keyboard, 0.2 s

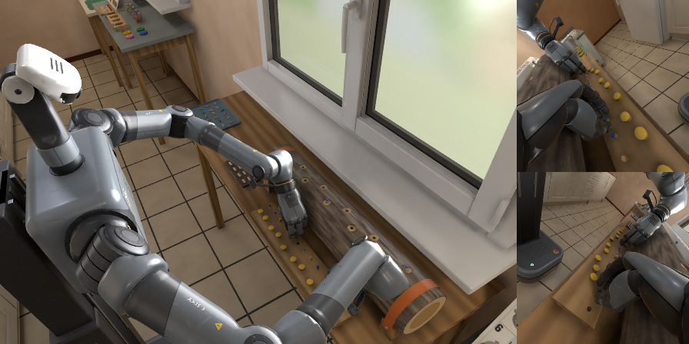R 132 902 493, 0 100 0, -55 0 83, 13, tips 16 32 124, 25 61 125, 6 62 125, -13 40 67. L 15 902 713, -1 100 0, -40 0 92, 13, tips 16 -32 123, 25 -62 124, 6 -61 124, -13 -40 67. Base. Camera 1802, -6 67 74, 100 10 0

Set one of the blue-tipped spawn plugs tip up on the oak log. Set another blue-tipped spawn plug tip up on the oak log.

R> f3 x1 L> f3
